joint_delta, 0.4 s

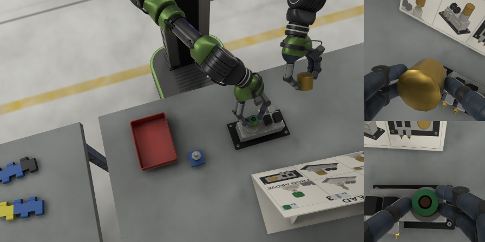R joints -19 8 87 35 -57 85, 615 -1 141, 56 2 -83, 4 -100 0, 27, tips 0 -22 145, 12 21 147, -12 21 147. L joints -5 -5 113 27 -62 97, 575 169 212, 58 20 -79, 33 -95 0, 41, tips 0 30 145, 12 -28 145, -12 -28 146. Torso joints 808. Base. Camera 868 -265 1044, -34 5 -94, 33 94 -6

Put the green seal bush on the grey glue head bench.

R500500501500500500479t500512496i500490497m500489497 L500500502500499501485t500467488i500525491m500527491 B500500500
